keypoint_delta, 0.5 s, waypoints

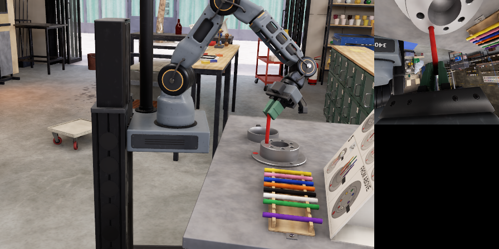R 278 331 1303, -58 71 -40, 57 1 -82, 11. Base. Camera 1330, 1 28 96, 100 -3 0

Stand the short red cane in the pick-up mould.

R500512500505500493493500509 B500500500
